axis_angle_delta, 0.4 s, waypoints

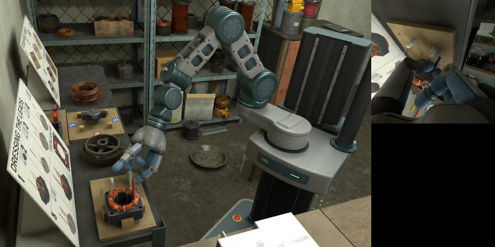R 545 -259 50, 66 14 -74, -21 98 0, 3, tips 0 -11 158, -24 0 98, 0 11 158, -124 0 138. Base. Camera 1033 282 704, -68 -51 -53, -64 77 8

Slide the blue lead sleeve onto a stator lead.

position: 0.0 0.0 0.6; gripper: 0.0; thumb: 0.0 0.3 -0.2; index: 0.0 0.0 0.0; middle: 0.0 -0.4 -0.2; ring: 0.0 0.0 0.0
base: 0.0 0.0 0.0
